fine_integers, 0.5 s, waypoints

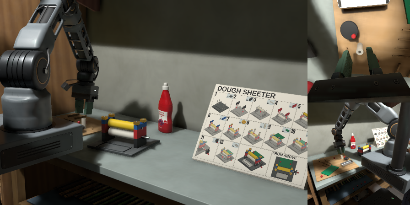R 453 223 81, -17 -3 -98, -18 98 0, 35. Base. Camera -605 -1067 483, 74 64 -22, 66 -75 0
45309,22292,8142,2641,-29544,233,3477,0,0,0

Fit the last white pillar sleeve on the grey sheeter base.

45427,22481,4482,2665,-29563,209,3477,-11,-1,-4
